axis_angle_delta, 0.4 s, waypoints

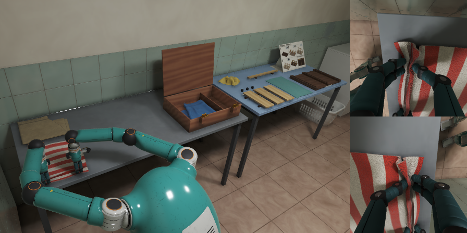R 592 118 19, 1 0 -100, -96 26 -1, 7, tips 0 -10 146, 12 14 147, -12 15 147. L 635 284 19, 0 0 -100, 97 -25 0, 12, tips 0 16 145, 12 -13 146, -12 -14 147. Base. Camera -492 617 1153, 53 -64 -55, -74 -67 8

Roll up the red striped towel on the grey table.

right position: 0.1 0.0 -0.4; rotation: -0.93 0.36 -0.02 0.3; gripper: 0.0; thumb: 0.0 0.0 -0.1; index: 0.0 -0.7 0.0; middle: 0.0 -0.9 0.0
left position: -0.1 0.1 -0.5; rotation: 0.33 0.94 0.08 0.5; gripper: 0.0; thumb: 0.0 0.1 0.0; index: 0.0 0.8 0.0; middle: 0.0 0.8 0.0
base: 0.0 0.0 0.0
